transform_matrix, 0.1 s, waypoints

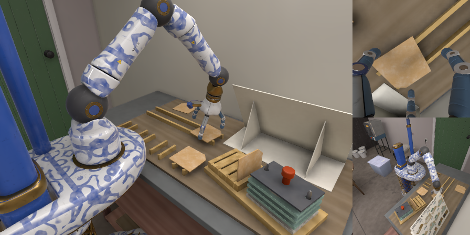R 523 -62 846, 4 25 -97, 92 37 13, 136, tips 0 -76 146, 66 38 147, -66 38 147. Base. Camera -169 -596 1360, 61 64 -47, 71 -71 -4
matrix: -0.389 0.920 0.039 0.523 0.895 0.368 0.251 -0.062 0.216 0.133 -0.967 0.846; gripper: 0.136; thumb: 0.000 -0.076 0.146; index: 0.066 0.038 0.147; middle: -0.066 0.038 0.147
base: 0.000 0.000 0.000

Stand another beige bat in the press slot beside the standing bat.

matrix: -0.389 0.920 0.038 0.523 0.895 0.368 0.251 -0.062 0.217 0.132 -0.967 0.841; index: 0.066 0.037 0.147; middle: -0.065 0.038 0.147
base: 0.000 0.001 0.000
